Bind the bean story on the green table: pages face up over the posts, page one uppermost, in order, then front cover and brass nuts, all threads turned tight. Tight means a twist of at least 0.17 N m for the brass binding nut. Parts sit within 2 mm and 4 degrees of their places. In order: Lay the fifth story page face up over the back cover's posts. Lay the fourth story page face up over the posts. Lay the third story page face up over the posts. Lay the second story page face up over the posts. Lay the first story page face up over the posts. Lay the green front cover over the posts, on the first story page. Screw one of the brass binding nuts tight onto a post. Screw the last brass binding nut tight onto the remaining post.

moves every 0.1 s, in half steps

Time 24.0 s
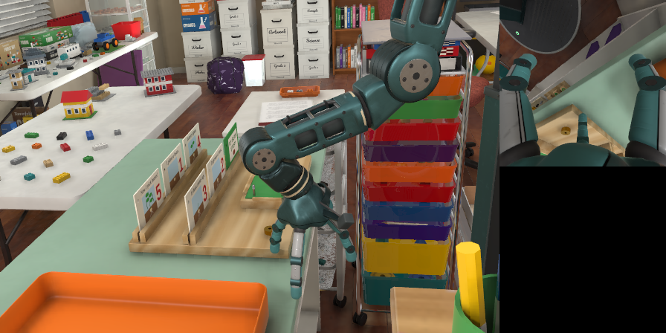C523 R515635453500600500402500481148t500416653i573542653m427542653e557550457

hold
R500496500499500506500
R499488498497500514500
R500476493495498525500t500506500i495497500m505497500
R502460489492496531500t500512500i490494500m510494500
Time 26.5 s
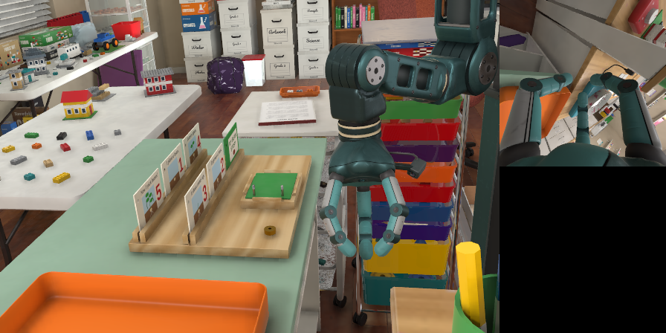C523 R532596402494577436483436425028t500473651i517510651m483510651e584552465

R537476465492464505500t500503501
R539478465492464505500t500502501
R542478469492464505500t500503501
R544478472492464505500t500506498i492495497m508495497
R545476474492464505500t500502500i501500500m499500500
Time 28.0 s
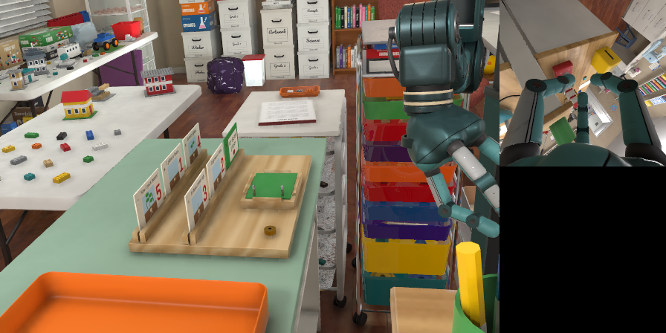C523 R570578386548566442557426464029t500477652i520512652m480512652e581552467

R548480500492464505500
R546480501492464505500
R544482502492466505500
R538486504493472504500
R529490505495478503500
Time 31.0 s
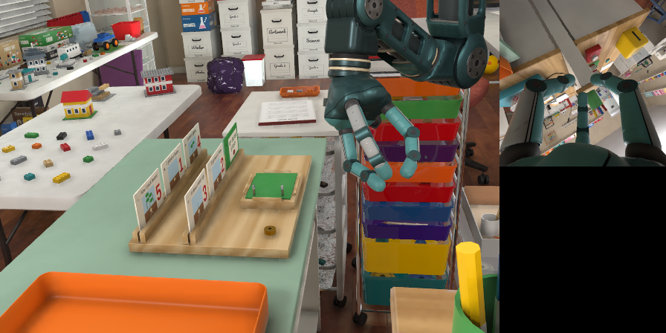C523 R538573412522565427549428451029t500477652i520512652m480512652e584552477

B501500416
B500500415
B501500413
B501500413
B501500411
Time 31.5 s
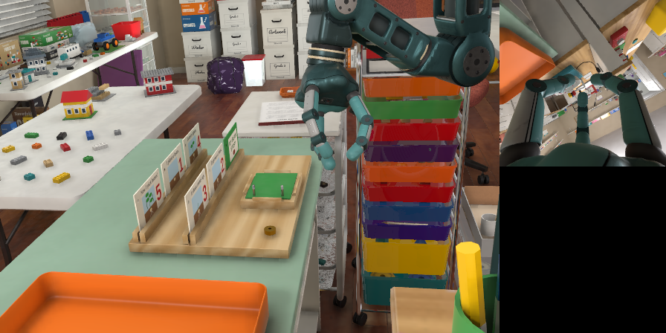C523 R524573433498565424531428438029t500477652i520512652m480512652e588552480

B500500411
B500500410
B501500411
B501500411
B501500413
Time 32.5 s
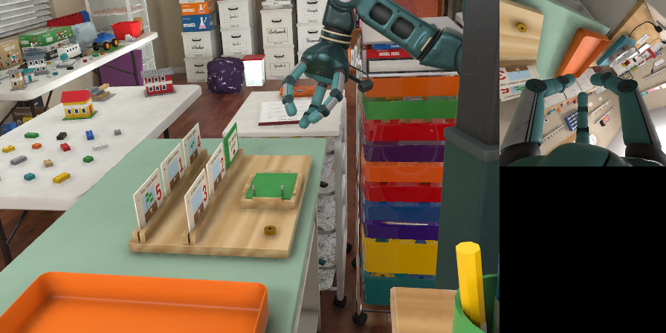C523 R519573482453565440488428431029t500477652i520512652m480512652e599552482

B501500424
B501500427
B500500429
B500500433
B500500437
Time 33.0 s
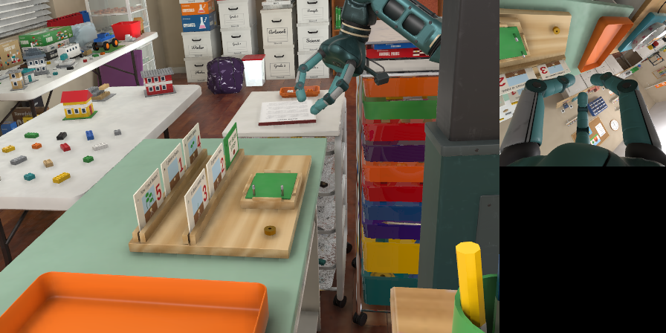C523 R526573501439565454471428437029t500477652i520512652m480512652e603552481

B501500441
B501500445
B501500449
B500500454
B500500459
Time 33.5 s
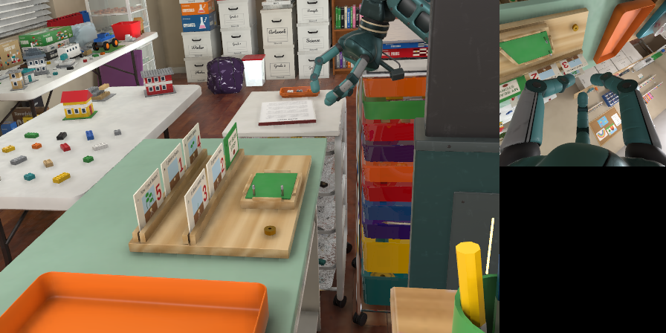C523 R535573514432565467459428443029t500477652i520512652m480512652e606552479

B500500464
B500500469
B500500473
B501500478
B501500484
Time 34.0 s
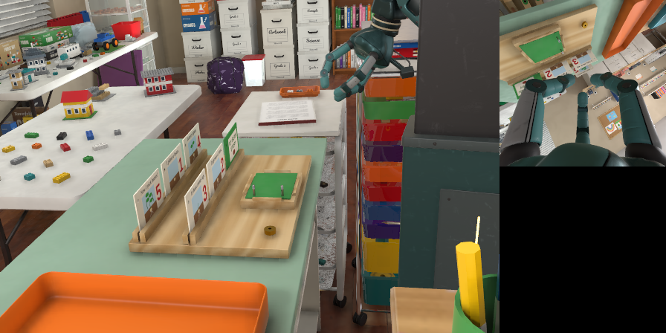C523 R540573520429565474454428448029t500477652i520512652m480512652e607552478

R499500498 B500500489
hold
B503500501
B511500511
B521500522
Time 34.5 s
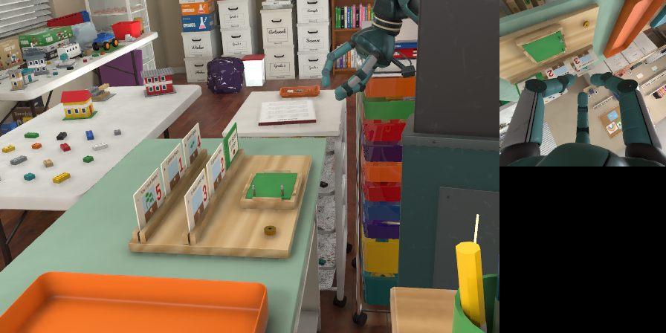C523 R540573521429565474454429447029t500477652i520512652m480512652e608552479

B532501533
B542502542
B550502550
B557503556
R498500501 B562504562
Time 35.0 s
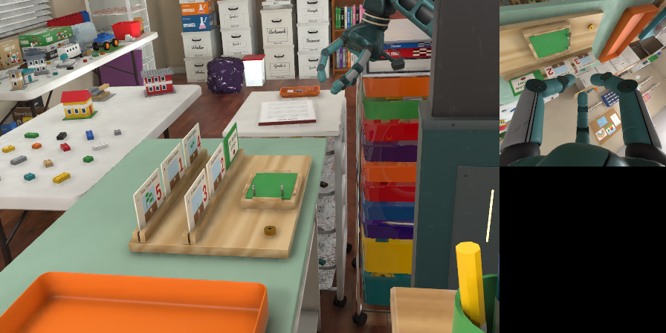C523 R540573535434565462464428440029t500477652i520512652m480512652e614552503

B566504566
B569504568
B568504568
B567504567
B565504564
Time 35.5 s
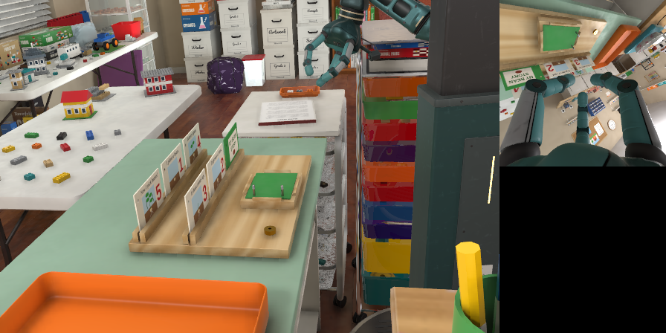C523 R535573554446565446480428433029t500477652i520512652m480512652e614552540

B560504560
B554503554
R498500497 B546503545
B537502536
B527501525
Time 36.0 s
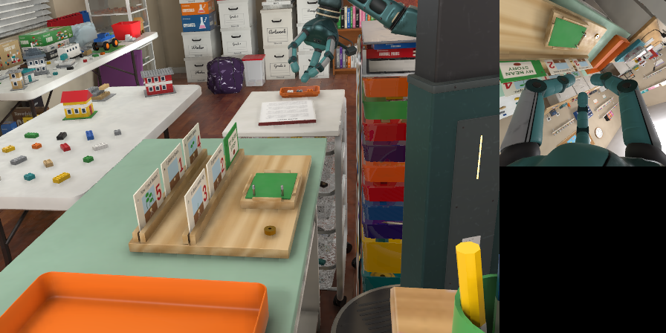C523 R528573566456565438492428431029t500477652i520512652m480512652e608552568

B517501514
R502500496
hold
hold
hold
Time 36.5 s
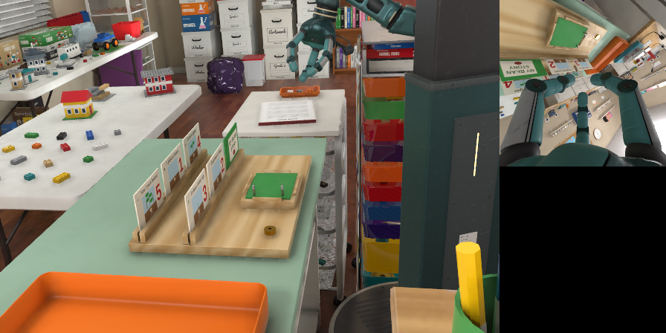C523 R527573567457565437493428431029t500477652i520512652m480512652e607552572

hold
hold
hold
hold
R501498497
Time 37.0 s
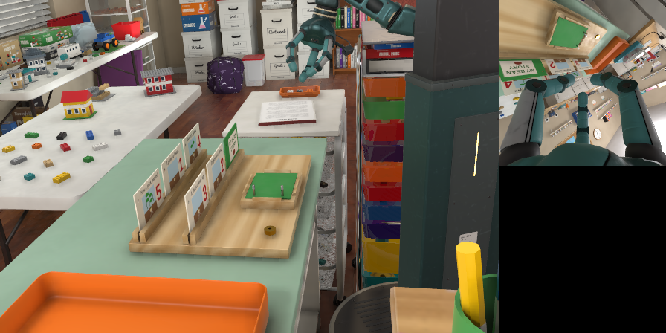C523 R527573567457565437493428431029t500477652i520512652m480512652e607552572

hold
hold
R490496499501496502500
R477490494503490508500
R460480485506482513500
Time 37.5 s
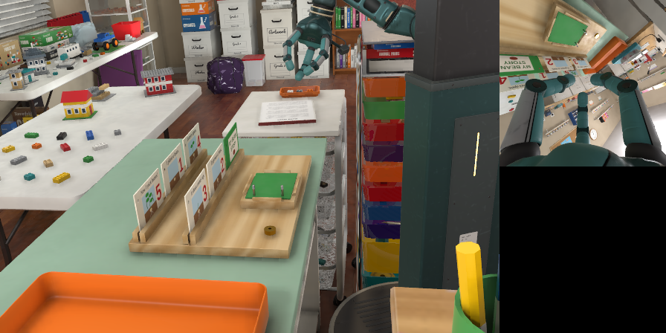C523 R524572566458564436499429429029t500477652i520512652m480512652e605552573

R441472478509474518500
R429468474510470520500
R423466473509470521500
R421462473510470522500
R421462473510470522500
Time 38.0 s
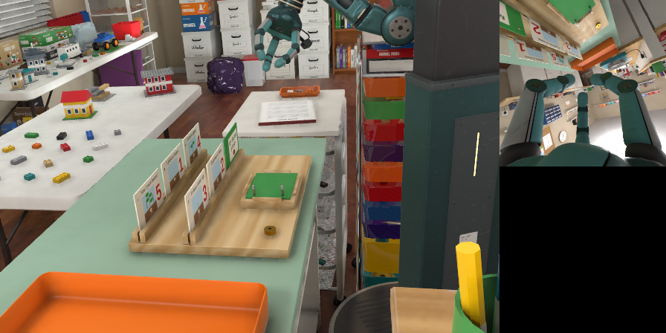C523 R505562559465563431531439427029t500477652i520512652m480512652e587552577

R419462471509472521500
R418462469509472521500
R417460468510470522500
R416460469510470522500
R415460467510472522500
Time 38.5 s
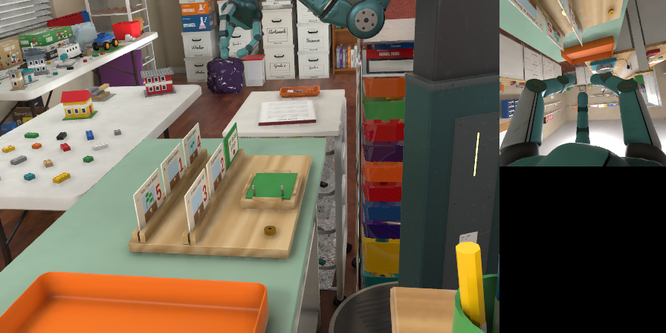C523 R483552550472563428561453436029t500477652i520512652m480512652e566546577

R415462467509472521500
R415462464509472521500
R413462465510472522500
R415462464510472522500
R414464463510470522500
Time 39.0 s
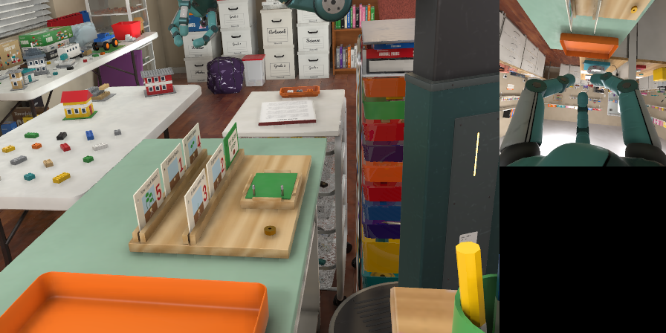C523 R460542541480565427583472453029t500477652i520512652m480512652e546534575

R415468460510472522500
R416470459509472521500
R430478462508480516500
R448490464504490509500
R472500475500496504500
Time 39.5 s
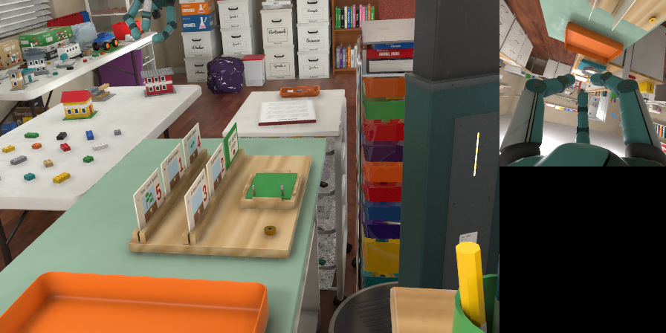C523 R442537530485567427594486468029t500477652i520512652m480512652e531517571

R491500489
hold
R501500502
hold
hold
R500502500
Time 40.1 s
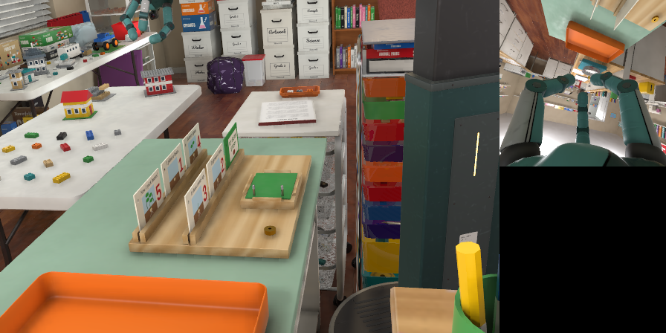C523 R442537530485567427594487469029t500477652i520512652m480512652e530516570

R500508500e500510500
R500518500e500520500
R501526502e500528500
R500532500e502534499
R500542500e502542499
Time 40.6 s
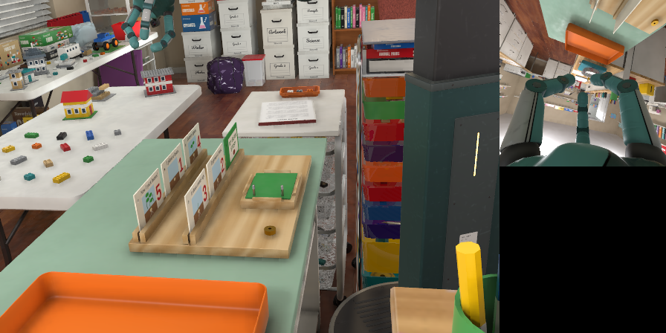C523 R442542530485567427594487468029t500477652i520512652m480512652e530522570

R502552499e502548499
R500554500e503548501
R500550500e502546499
R500546500e502546499
R501544502e502546499
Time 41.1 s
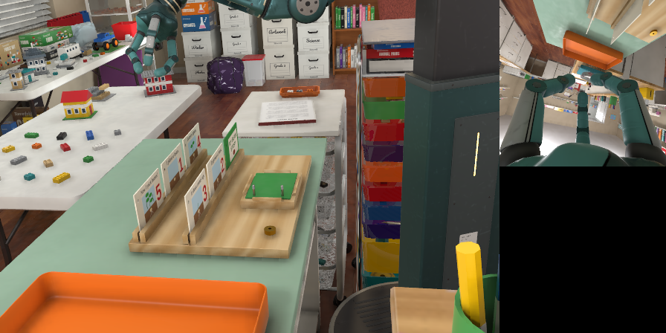C523 R442556530485567427594487468029t500477652i520512652m480512652e530534570

R500544500e500544500
R500544500e500544500
R502544499e502544499
R502542499e502542499
R500540500e500540500
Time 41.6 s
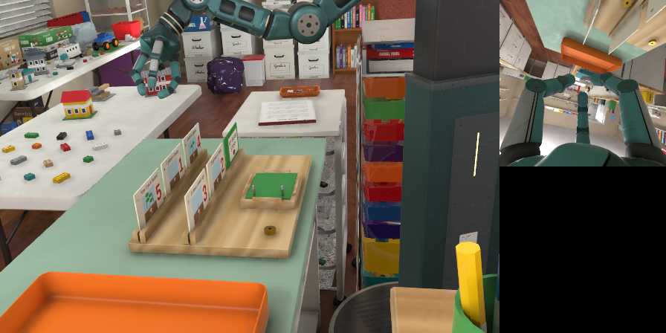C523 R442568530485567427594487468029t500477652i520512652m480512652e530546570

R500538500e500540500
R501540502e500542500
R501540502e500542500
R500540500e500542500
R500542500e500542500
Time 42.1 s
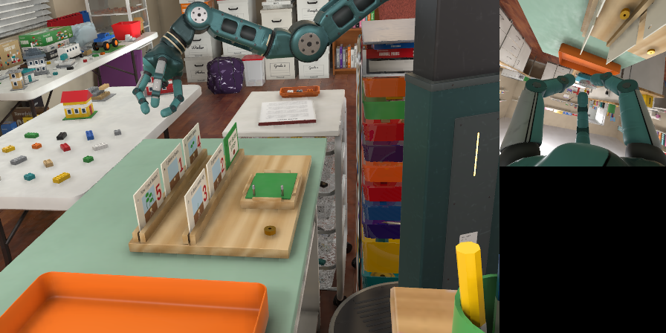C523 R442579530485567427594487468029t500477652i520512652m480512652e530557570

R500540500e500542500
R500544500e500544500
R500544500e500544500
R500542500e502544499
R500542500e500544500
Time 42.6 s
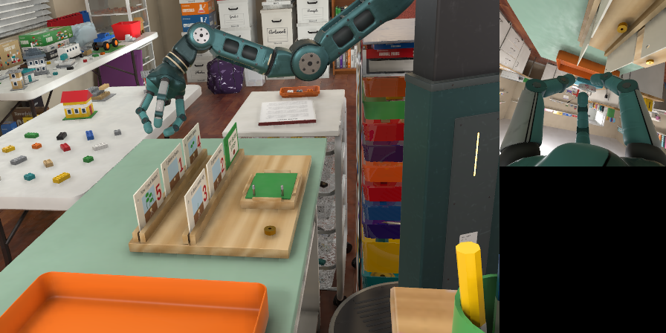C523 R442590530485567427594487468029t500477652i520512652m480512652e530568570

R500544500e502546499
R500546500e502546499
R500544500e502544499
R500542500e502544499
R502538499e500544500
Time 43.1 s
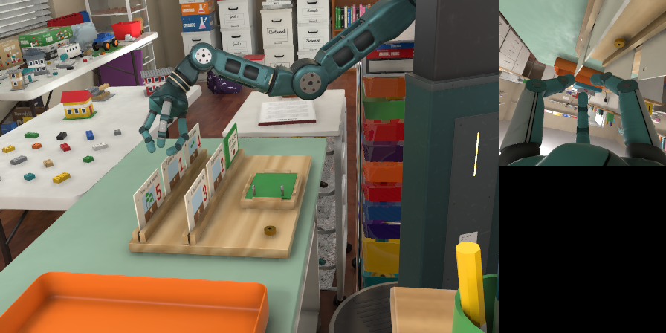C523 R441602530485567427594487468029t500477652i520512652m480512652e530580570

R500530500e497540499
R500520500e497528499
R501512502
hold
hold
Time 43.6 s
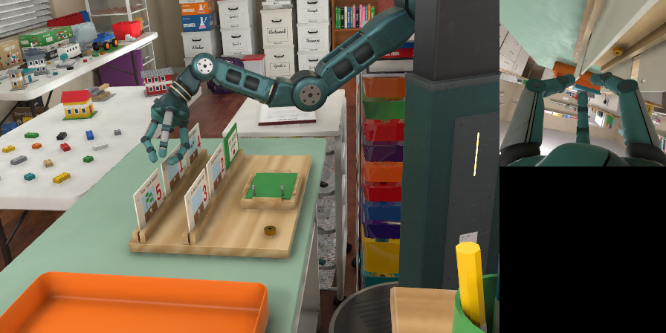C523 R442607530485567427594487468029t500477652i520512652m480512652e530586570

hold
hold
R497514488t500501500i499499500m501499500
R495526477i498499499m502499499
R492530472i499499500m501499500
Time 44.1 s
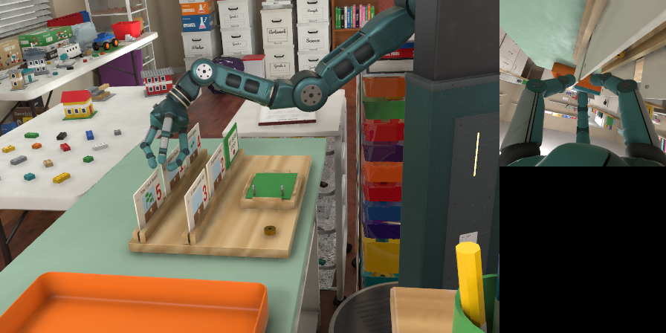C523 R441610527485567427594487469027t500478652i519511652m481511652e530586569

R491528475501502502500t500501499i498499499m502499499
R493524474t500502500i499500500m501500500
R495522477t500501500
R497512488i499500500m501500500
R498504497t500501501i499500501m501500501
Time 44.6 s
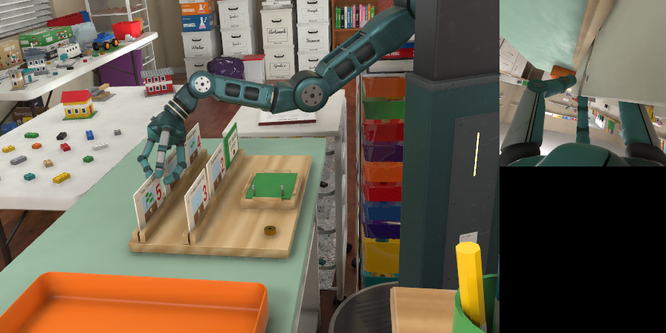C523 R439615522484567427594487468024t500479652i518510652m482510652e530586566

Rt500501500i499500500m501500500
R500500500i499499500m501499500
Rt500504500i497498500m503498500
Rt500505500i496498500m504498500
hold
Rt500505500i496498500m504498500
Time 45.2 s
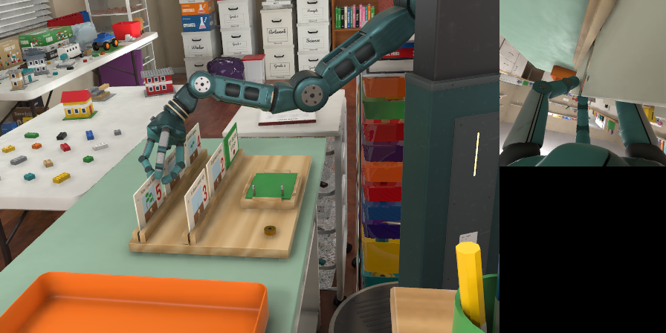C523 R439615522484567427594488468015t500485652i514508652m486508652e530585566

Rt500505500i496498500m504498500
Rt500505500i496498500m504498500
Rt500499500i496498500m504497500
Rt500499500i496498500m505497500
Ri496498500m506497499
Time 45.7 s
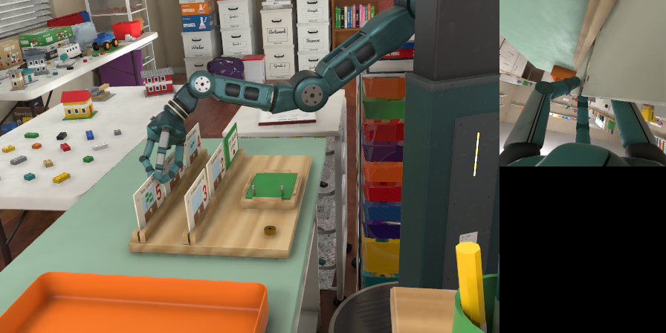C523 R439615522484567427594488468007t500486653i509505652m490506653e530585566

Ri496498500m506497499
Ri496497500m506497499
Rt500503498i498499498m503498498
hold
R501500502
R503498508t500503499i499500499
R503496515
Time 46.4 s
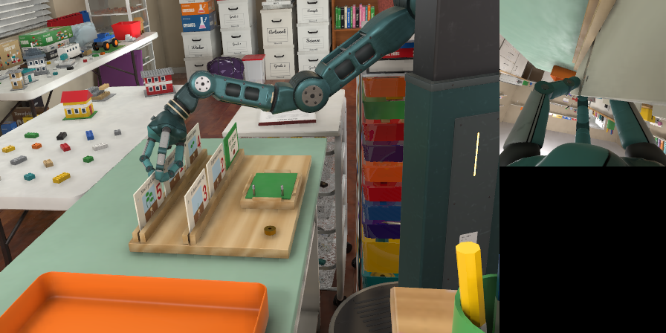C523 R439615523484567427594488468003t500486653i507504651m492504653e530586566

R502490511493500500500
R501486502485500503500
R498482494477500505500
R497480485473500506500
R497478481468500506500
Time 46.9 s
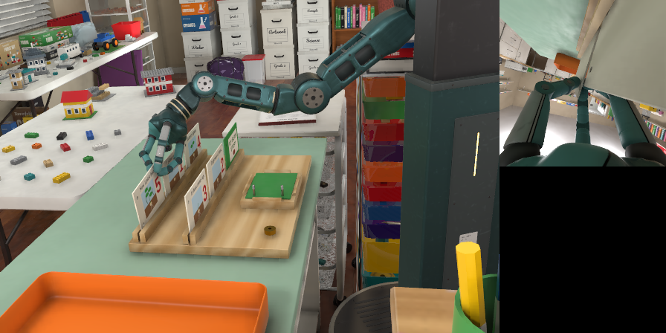C523 R439611521482553417594485470003t500487653i507504651m492505653e531588569

R497478481468500506500
R497480485471500507500
R497482488474500505500
R496484491474500505500
R497484492475500506500
